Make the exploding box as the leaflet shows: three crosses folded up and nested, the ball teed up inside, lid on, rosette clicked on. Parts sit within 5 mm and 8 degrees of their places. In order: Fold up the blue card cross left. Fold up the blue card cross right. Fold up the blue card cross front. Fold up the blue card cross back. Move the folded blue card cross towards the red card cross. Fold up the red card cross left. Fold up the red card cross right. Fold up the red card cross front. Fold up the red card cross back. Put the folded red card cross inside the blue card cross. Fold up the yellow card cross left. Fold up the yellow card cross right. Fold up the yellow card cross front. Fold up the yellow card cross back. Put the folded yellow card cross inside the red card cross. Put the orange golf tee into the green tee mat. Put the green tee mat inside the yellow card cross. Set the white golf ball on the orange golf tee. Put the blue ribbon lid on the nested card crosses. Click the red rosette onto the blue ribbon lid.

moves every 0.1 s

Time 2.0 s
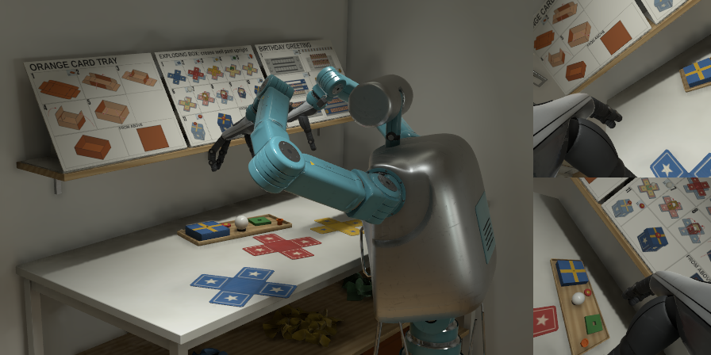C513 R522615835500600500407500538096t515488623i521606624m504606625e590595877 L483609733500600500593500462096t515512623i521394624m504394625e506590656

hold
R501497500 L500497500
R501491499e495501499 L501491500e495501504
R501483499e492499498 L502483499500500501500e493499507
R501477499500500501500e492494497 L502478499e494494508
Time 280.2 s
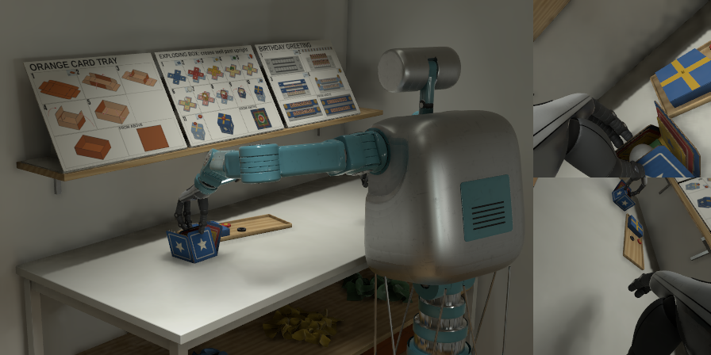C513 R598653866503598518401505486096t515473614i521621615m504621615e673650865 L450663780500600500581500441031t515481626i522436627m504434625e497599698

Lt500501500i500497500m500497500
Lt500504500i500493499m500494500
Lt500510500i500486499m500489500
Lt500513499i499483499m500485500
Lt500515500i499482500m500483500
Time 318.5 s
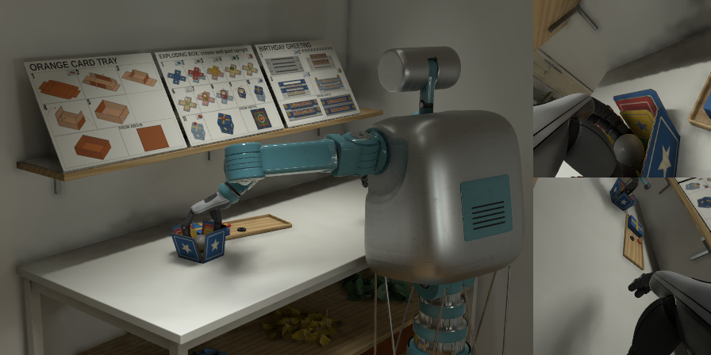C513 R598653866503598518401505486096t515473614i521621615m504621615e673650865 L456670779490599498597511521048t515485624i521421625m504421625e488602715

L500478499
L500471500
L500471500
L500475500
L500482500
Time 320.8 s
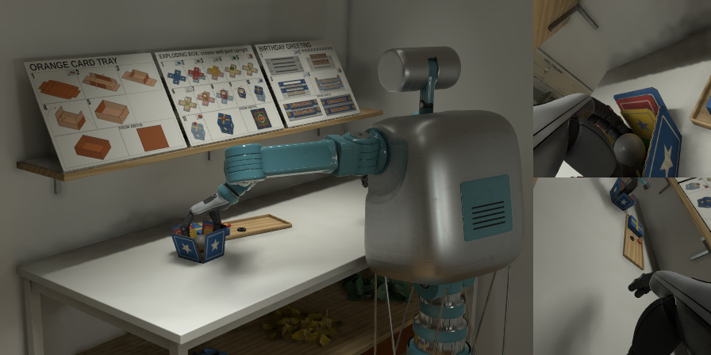C513 R598653866503598518401505486096t515473614i521621615m504621615e673650865 L455671778490599498597511521048t515484624i521421625m504421625e488603715

Li500505500m500510500
Lt500496500i500505500m500505500
Lt500501500i500502500m500499500
Lt500496499i500504499m500500499
Lt501491499i500506499m500502499
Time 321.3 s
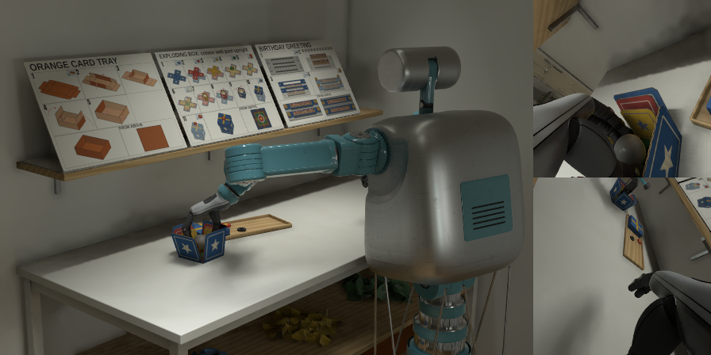C513 R598653866503598518401505486096t515473614i521621615m504621615e673650865 L455671778490599498597511521039t515482624i521428626m504428625e488603715

hold
Lt501493499i499504499
Lt500493499i499506499m500503500
hold
hold
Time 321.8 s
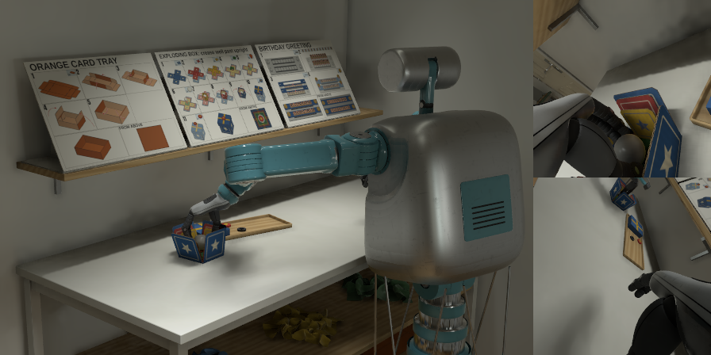C513 R598653866503598518401505486096t515473614i521621615m504621615e673650865 L455671778490599498597511521037t515480624i521428625m504429625e488603715

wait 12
L500501500
L500502500
hold
L501502501
Lt501491499m500503499
L501502502t501490499i500507499
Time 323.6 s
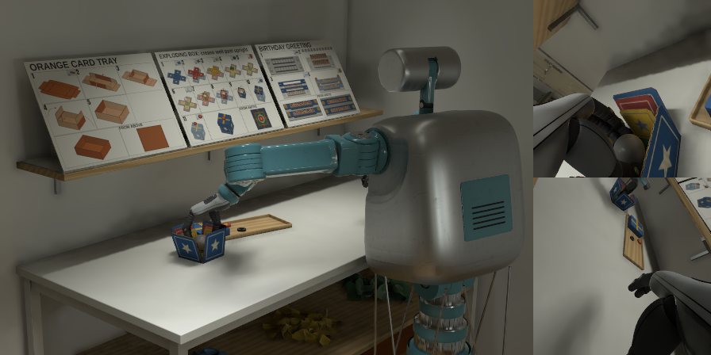C513 R598653866503598518401505486096t515473614i521621615m504621615e673650865 L456671778489599498597511521037t515480624i521428625m504429625e488603715

hold
Lt501490498
hold
hold
hold
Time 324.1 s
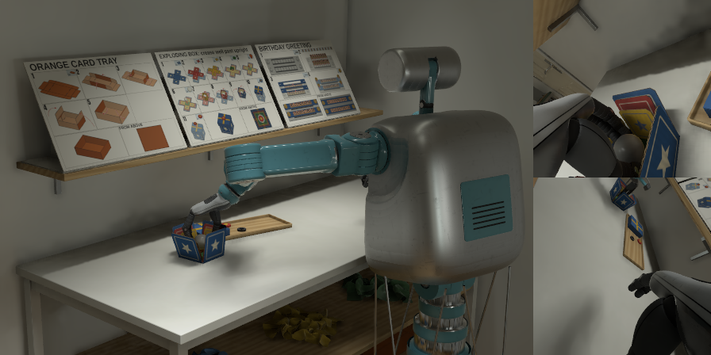C513 R598653866503598518401505486096t515473614i521621615m504621615e673650865 L456671779489599498597511521037t515480624i521428626m504429625e487603715

L501501500t500495499i500504499m500502499
Lt500500501i500501500m500501500
L500501500t500501500i500499500m500499500
L500499500t500501500i500498500m500498500
L500492500t500502500i500497500m500497500
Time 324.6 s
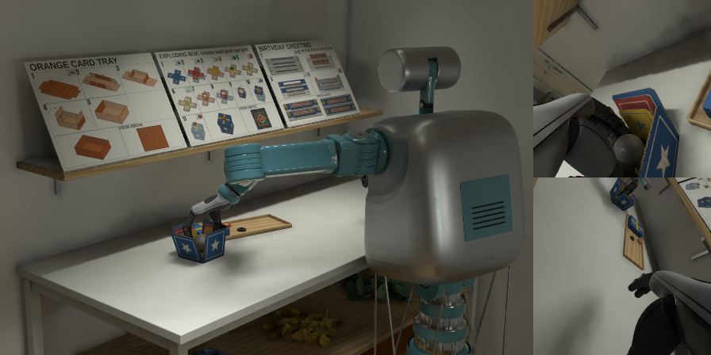C513 R598653866503598518401505486096t515473614i521621615m504621615e673650865 L456671779490599498597511520040t515482624i521427626m504427625e487603715

L500483500t500503500i500497500m500497500
L500473500i500495500m500495500
L500468500
L500471500i500498500
L500477500
